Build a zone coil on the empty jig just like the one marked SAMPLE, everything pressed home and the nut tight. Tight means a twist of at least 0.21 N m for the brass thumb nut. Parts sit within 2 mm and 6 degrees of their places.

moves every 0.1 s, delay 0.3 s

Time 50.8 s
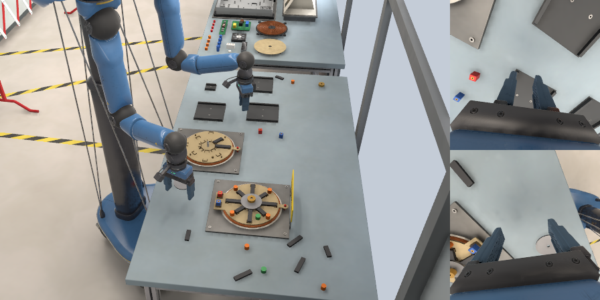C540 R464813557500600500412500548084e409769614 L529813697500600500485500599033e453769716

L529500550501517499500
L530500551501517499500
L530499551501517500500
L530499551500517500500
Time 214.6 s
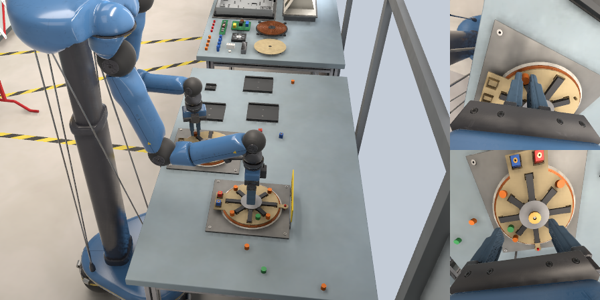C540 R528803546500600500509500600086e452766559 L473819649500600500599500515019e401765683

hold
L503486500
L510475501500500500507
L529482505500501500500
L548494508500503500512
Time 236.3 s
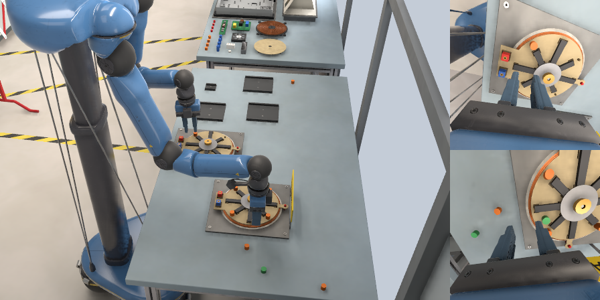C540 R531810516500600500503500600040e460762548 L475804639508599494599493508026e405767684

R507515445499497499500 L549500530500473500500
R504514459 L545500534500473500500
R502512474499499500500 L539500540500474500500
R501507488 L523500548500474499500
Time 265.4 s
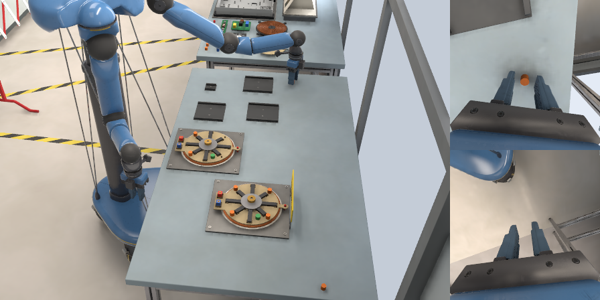C540 R417851588500600500594500467027e387807660 L587826761500600500547500588039e508770755

hold
hold
hold
hold
hold
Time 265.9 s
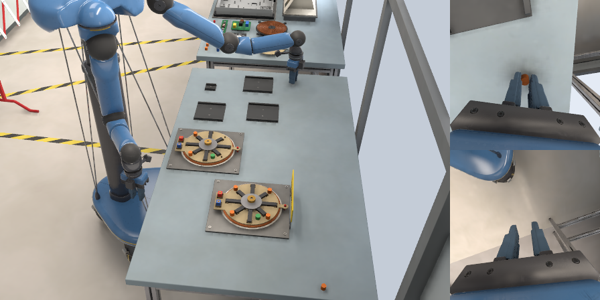C540 R417851588500600500594500467027e387807660 L587826761500600500547500588013e508770755

hold
L496490494500500498500
L493481485500500495500
L487484473500500490500
L481490463499500486500
L476494456499501488500
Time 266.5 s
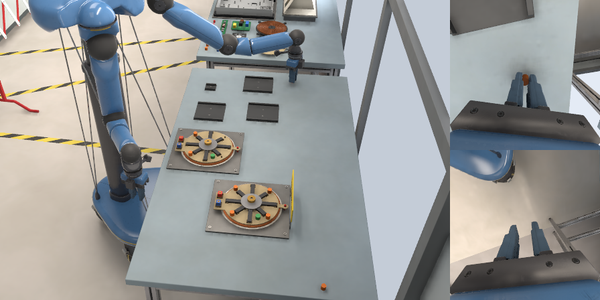C540 R417851588500600500594500467027e387807660 L586821757506600500547497588013e505774754

L472496451498501494500
L469498448498501499500
L468499447498502501500
L468499446498502501500
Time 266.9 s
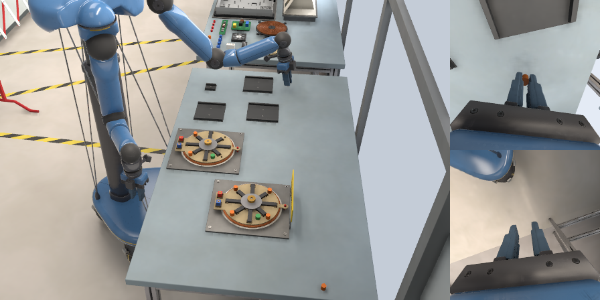C540 R417851588500600500594500467027e387807660 L575818737520598499547492588013e490788746

L468498446497502501500
L468497446497503501500
L468498447497503501500
L467498447498502501500
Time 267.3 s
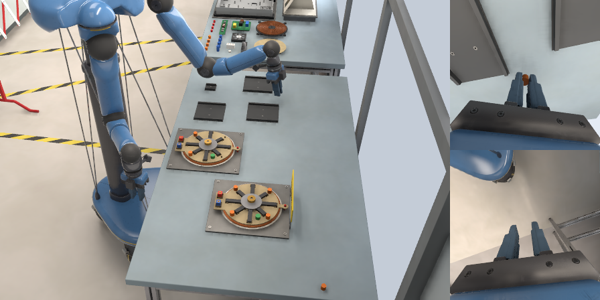C540 R417851588500600500594500467027e387807660 L563817716519598496549494587013e481793737

L468498447498502501500
L468498447497502502500
L468498447497502502500
L468497447498503502500
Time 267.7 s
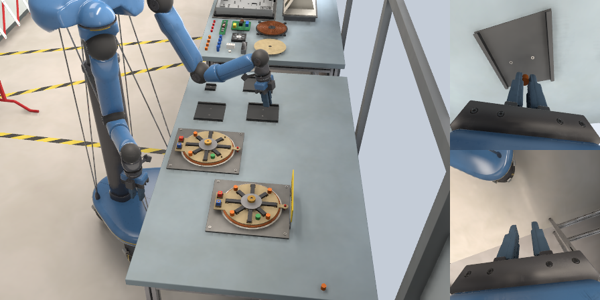C540 R417851588500600500594500467027e387807660 L549816692518598492552497585013e474795729

L468497447498503502500
L468497448498502502500
L469497448498502501500
L468498448498502501500
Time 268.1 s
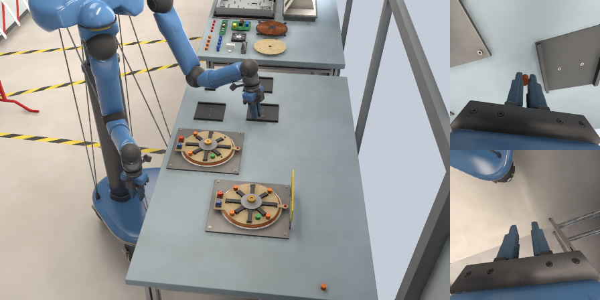C540 R417851588500600500594500467027e387807660 L535815669515598488555501583013e470794720

L468497448498502502500
L468497447498502502500
L469497447498502502500
L469498451502502504500
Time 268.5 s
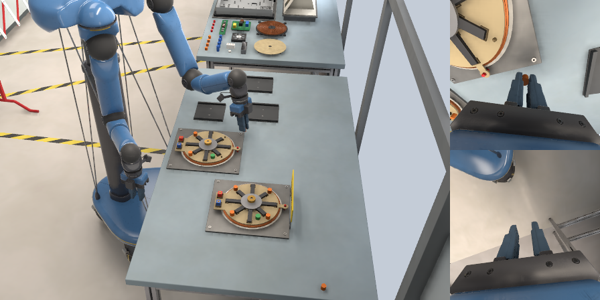C540 R417851588500600500594500467027e387807660 L521814646513598486557504582013e467791710

L470499456509501508500
L473501462513501509500
L480504472509501506500
L487507482504500502500
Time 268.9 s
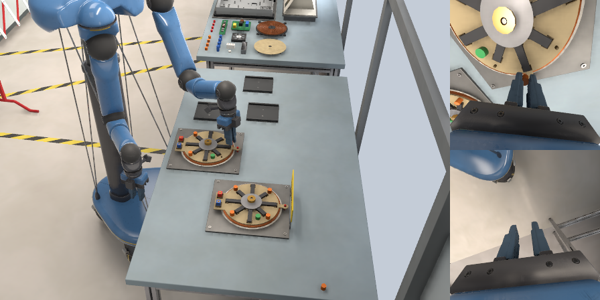C540 R417851588500600500594500467027e387807660 L507814624506599491559504581013e466781695

L494505493
hold
hold
hold
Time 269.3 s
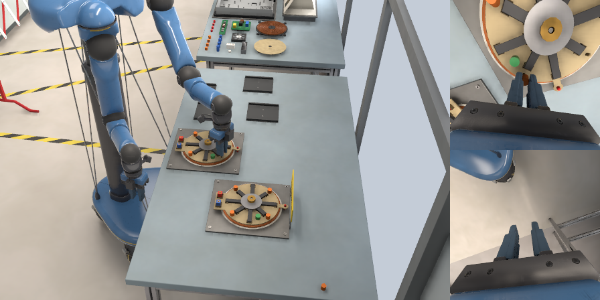C540 R417851588500600500594500467027e387807660 L501816615500600501559499581014e466772685

hold
hold
L501499499
hold
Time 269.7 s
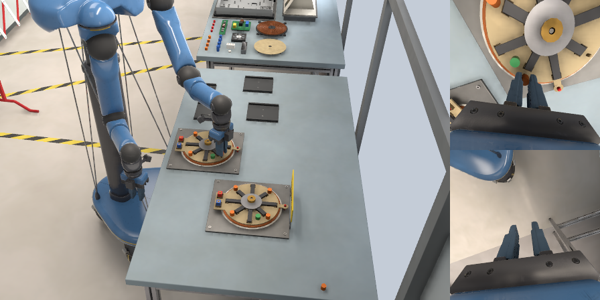C540 R417851588500600500594500467027e387807660 L501816615500600500559500581015e466772685

hold
hold
L499501501
L498502501
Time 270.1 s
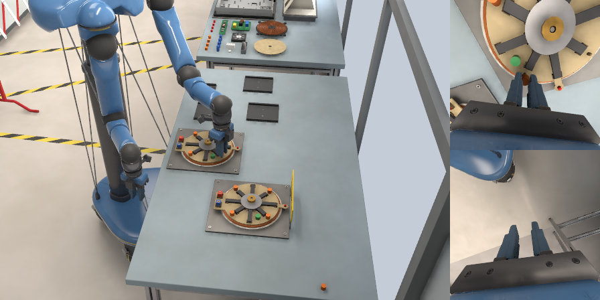C540 R417851588500600500594500467027e387807660 L501816615500600500559500581015e466772685

L498503501
L499504500
L500506500
L500508500
L500509500
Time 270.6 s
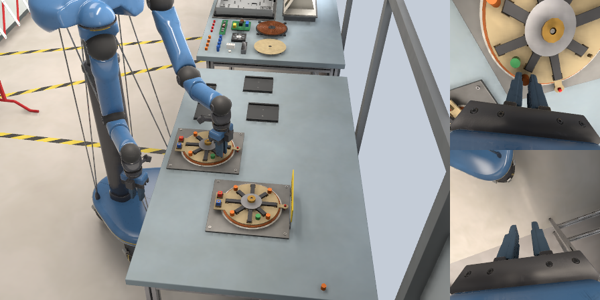C540 R417851588500600500594500467027e387807660 L501817615500600500559500581015e466772686

L500508500
L500509501
L500509501500500501500
hold
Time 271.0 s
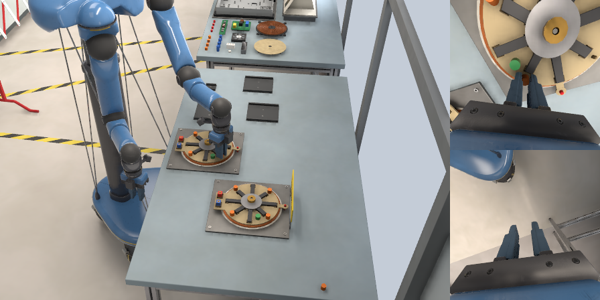C540 R417851588500600500594500467027e387807660 L501819615501600500559500581015e466772686

hold
L500510501
L500512501
hold
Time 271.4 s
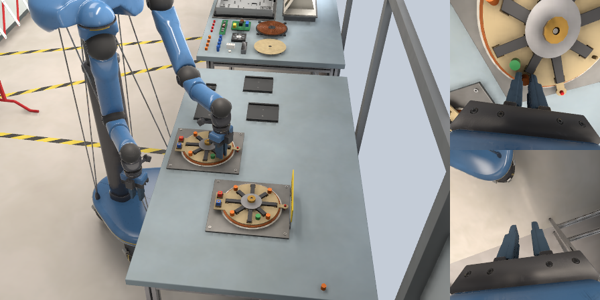C540 R417851588500600500594500467027e387807660 L501819615500600500559500581015e466772686

hold
L500514501
L500516501
hold
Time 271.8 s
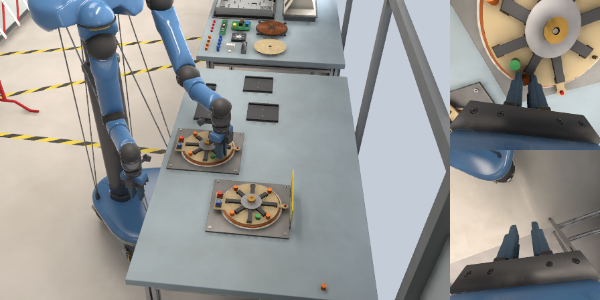C540 R417851588500600500594500467027e387807660 L501819615500600500559500581015e466772685

hold
L500507501
L500500501
L500498501
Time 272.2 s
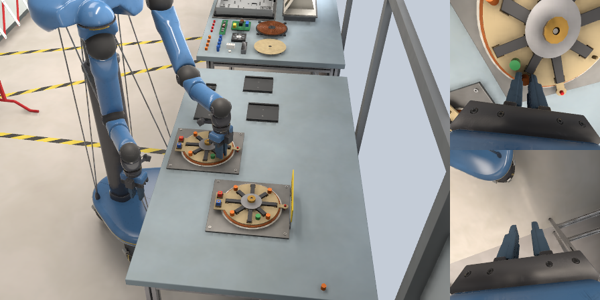C540 R417851588500600500594500467027e387807660 L501819615500600500559500581015e466772685

hold
L499498501
hold
L500499500
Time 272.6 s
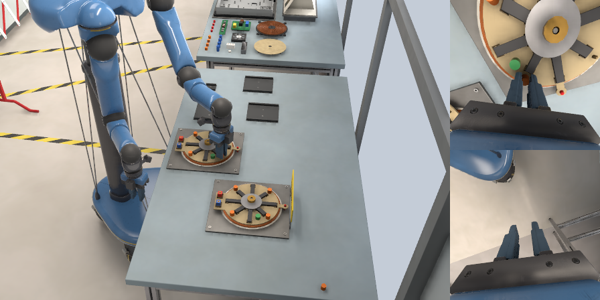C540 R417851588500600500594500467027e387807660 L501819615500600500559500581015e466773686

L500494500
L500489500
L500491500
hold
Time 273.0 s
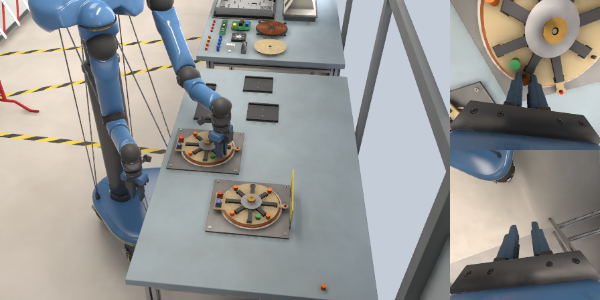C540 R417851588500600500594500467027e387807660 L501817615500600500559500581015e466773686

hold
L500500500
hold
L500501500
L500503500
L500504500
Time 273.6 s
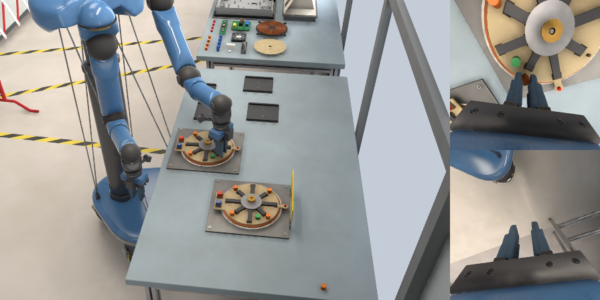C540 R417851588500600500594500467027e387807660 L501816615500600500559500581015e466772685

L500505501
L500507501
L500508500
L500509500
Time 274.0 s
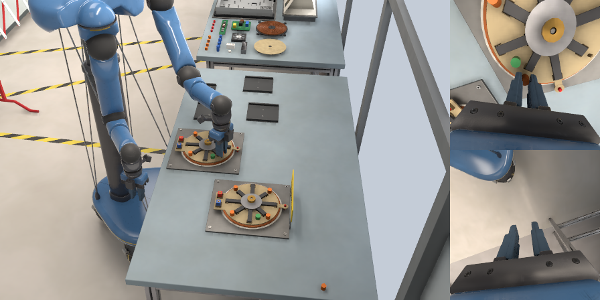C540 R417851588500600500594500467027e387807660 L501817615500600500559500581015e466772686

L500508500
L500509500
hold
hold
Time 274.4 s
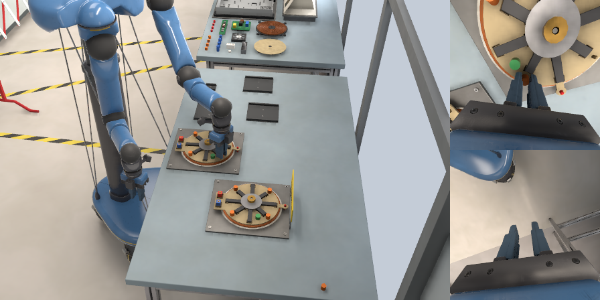C540 R417851588500600500594500467027e387807660 L501819615500600500559500581015e466773686

L500503501
L500499501
L500498501
hold
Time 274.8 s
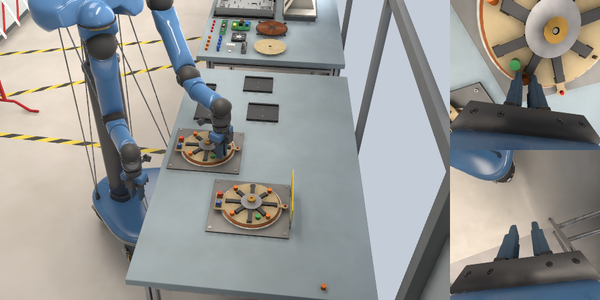C540 R417851588500600500594500467027e387807660 L501819615500600500559500581015e466772686

hold
L500498500500500500511
hold
hold
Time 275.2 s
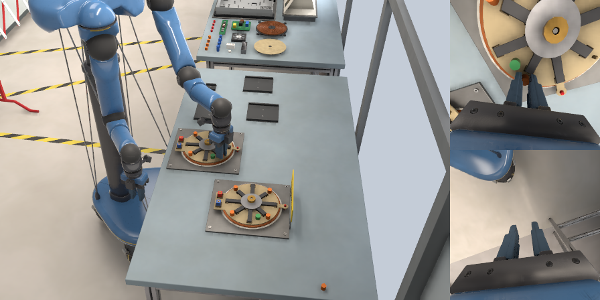C540 R417851588500600500594500467027e387807660 L501819615500600500559500581015e466773686

hold
hold
hold
hold
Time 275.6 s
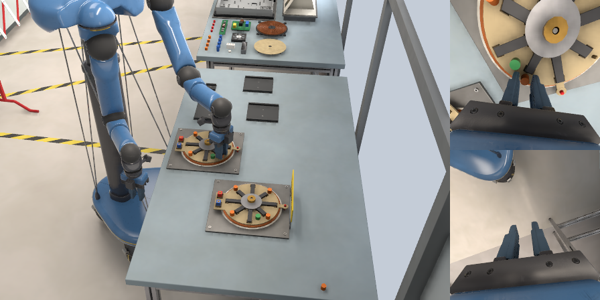C540 R417851588500600500594500467027e387807660 L501819615500600500559500581026e466773686

hold
R500488496499499500500 L500487501499500499500
R500478490498498499505 L502475504497499498500
R499476478495497498500 L508479515492498495500
R498478469494495498500 L513489527488497492500
R499479462494492499506 L516493536488496492500
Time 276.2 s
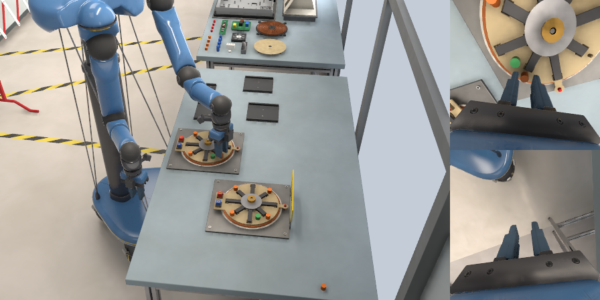C540 R417846585501600499595499468027e388807658 L501813615501600498559501581026e466773686

R499481454496488501500 L519496546493492493500
R498483447498485502503 L522500554498487494500
R500484444499484502500 L522501557500484495500
R503484444499484502500 L523501557500483494500
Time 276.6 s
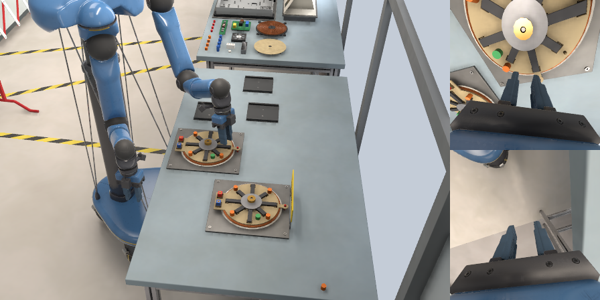C540 R417837569503600491598495481035e393807645 L508809631514598483553507585026e463788702

R508484446499485502500 L523500558499482494500
R513483447499485502500 L523500559498482494500
R519483449499484501500 L522500558498483493500
R525484451499484501500 L522500558498482493500
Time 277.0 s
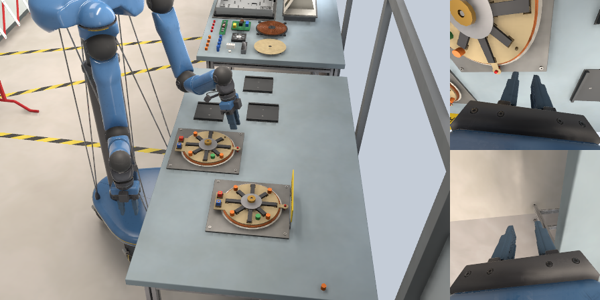C540 R419830544502600491600498505038e399802621 L518809656526596486531505595026e461797717

R529484452499484501500 L519500559497482493500
R531485455500486501500 L514500558497483493500
R528488462503489502500 L507500554497485493500
R525490467506492502500 L501500550497486494500
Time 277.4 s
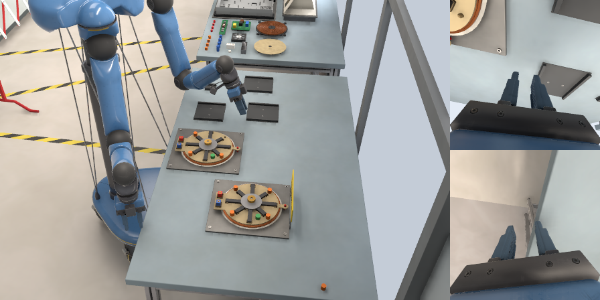C540 R429823522503600491596500529038e406790600 L526809681538592490506508599026e456802730

R521494473506495502500 L498499551496486494500
R516500479503498501500 L498499556495485493500
R510503487501500500500 L498499560495484492500
L498499561495484492500
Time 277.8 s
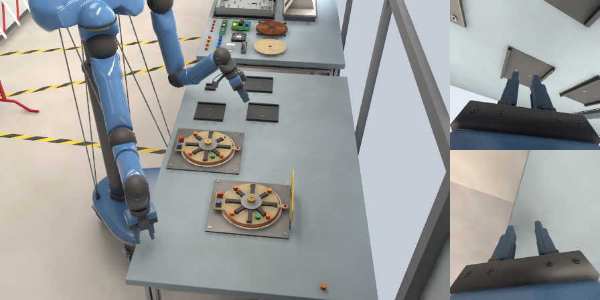C540 R440819507500600499591500541038e414771582 L528809704549587494485515598026e446806742

R502500500 L498499562495485492500
L497499561496487493500
L496500560498489501500
L494502559499491512500
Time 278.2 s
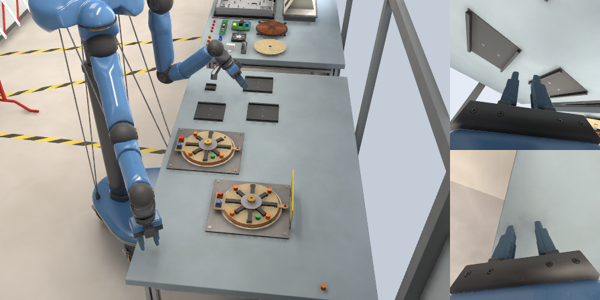C540 R442820504500600500591500541038e416765579 L526808731559581500465526590026e430807751

L495506547500494513500
L498511531500498508500
L499510516500499504500
L499504507
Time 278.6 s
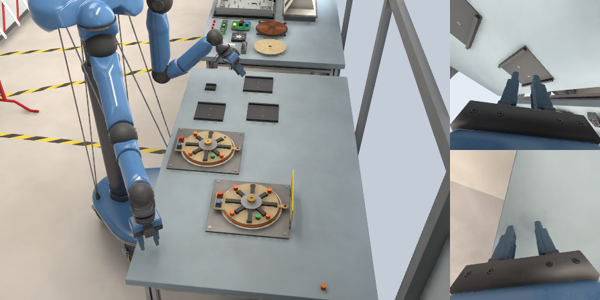C540 R443820504500600500591500541038e416766579 L524810756550587505451524584026e431807750

hold
hold
hold
B500499501
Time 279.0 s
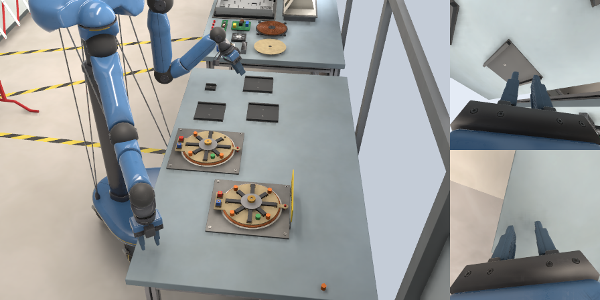C540 R443820504500600500591500541038e416766579 L523812759548588505450523584026e431807749

B500495504
B499491507
R499501499 B499486511
B499482515
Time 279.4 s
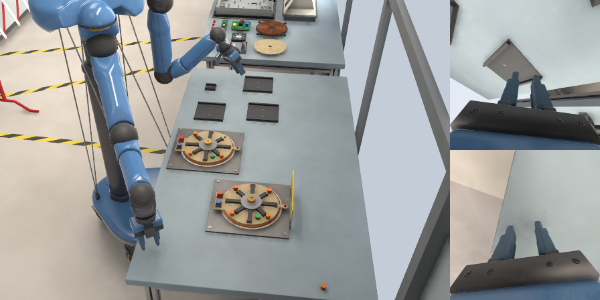C540 R443820503500600500591500542038e416766578 L523812760548588505449522583026e431807749

B499477519
B498473521
B498469525
B498465528
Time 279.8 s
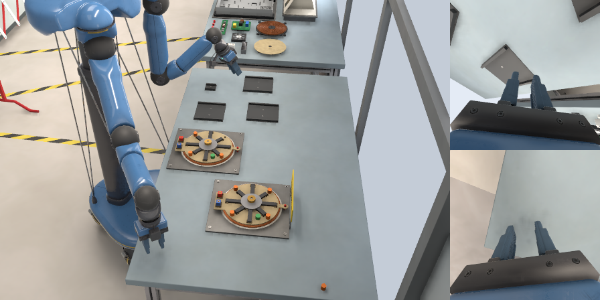C540 R449820499500600500589500545038e419766573 L517812758547588507446522581026e425807744

B498462531
B498459534
B499455537
B499452539
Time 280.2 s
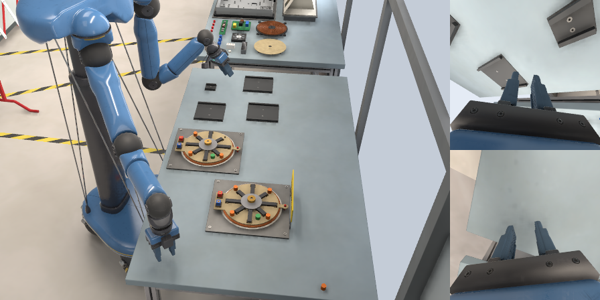C540 R461820489500600500584500554038e423766561 L504812754546588512438522575026e416807733

B498450541
B498448542
B498447543
B498445545
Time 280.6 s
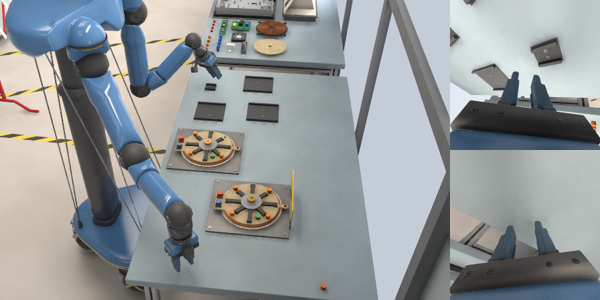C540 R477820481500600500578500563038e432766547 L491812749545588517431522568026e404807716

B498444546
B498443547
B498443547
B498443547
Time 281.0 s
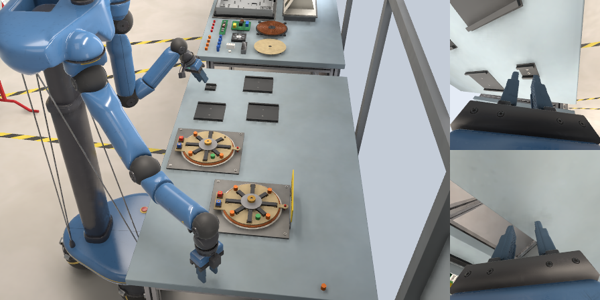C540 R497820472500600500569500573038e444766532 L474812740542588523422522558026e393807695

B498443546
B498444545
B498445545
B498447544
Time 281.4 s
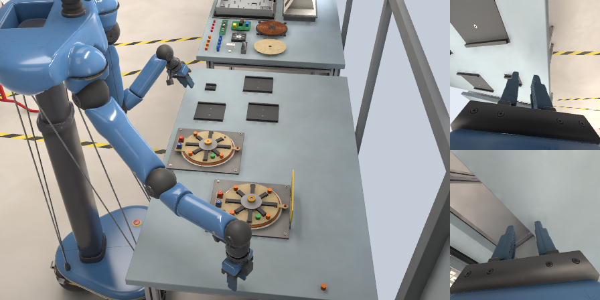C540 R520820466500600500557500582038e459766517 L459812727538588529414522546026e385807672

B498449542
B498451540
B498453538
B498456536
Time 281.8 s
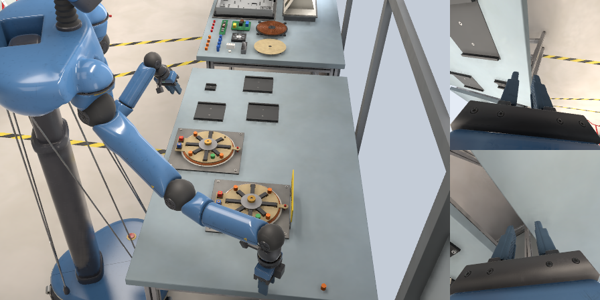C540 R544820464500600500544500590038e474766506 L445812713534588534408522533026e380807649

B498460533
B498463531
B499466528
B499470524
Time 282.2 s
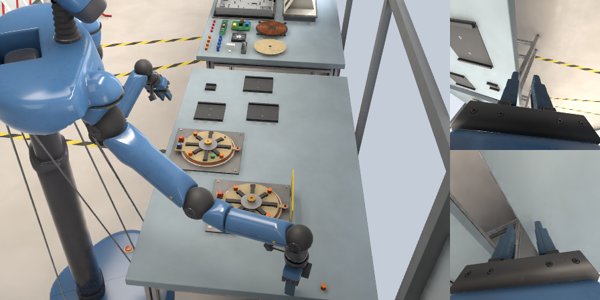C540 R560820464500600500536500593038e488766499 L437812702530588537406522524026e378807630

B498474521
B498478518
B499483514
B499488510
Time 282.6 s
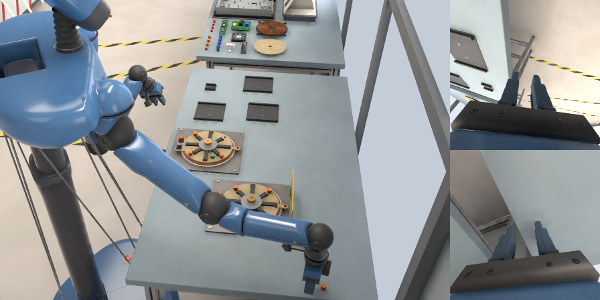C540 R574820465500600500528500596038e498766494 L431812692527588540404522516026e378807617

B499492507
hold
hold
hold
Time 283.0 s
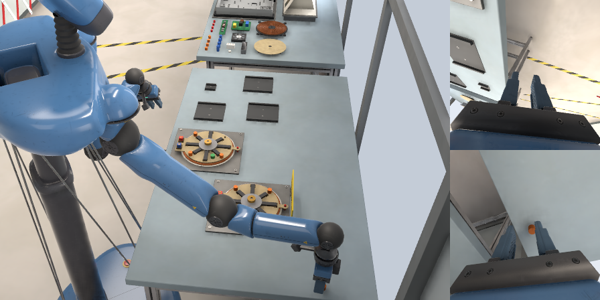C540 R578820466500600500525500597038e502766493 L429812689526588540403522513026e379807611

hold
hold
hold
R507501503500498500500
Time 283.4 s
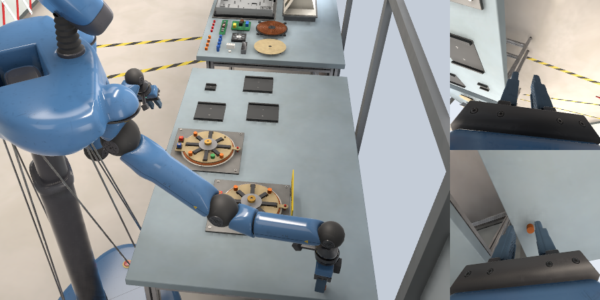C540 R578820466500600500525500597038e502766493 L429812689526588540403522513026e379807611

R513502506500497500500
R510501505
R503500501
hold
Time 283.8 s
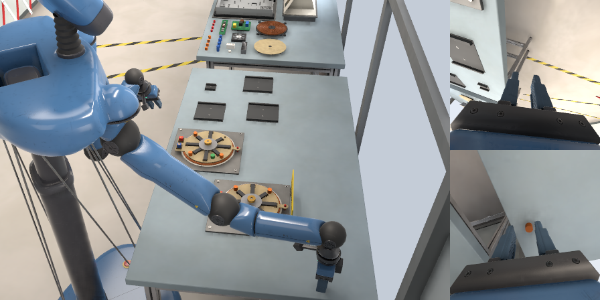C540 R581821468500600500522500597038e505762493 L429812689526588540403522513026e379807611

hold
R499505499
R500510500
R500511500
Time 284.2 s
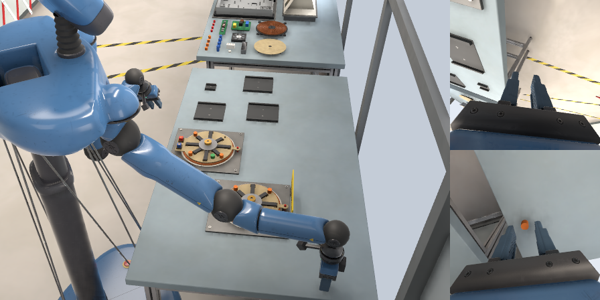C540 R581821468500600500522500597038e505761493 L429812689526588540403522513026e379807611

R500509500
hold
R500501500
R500500500500500500462
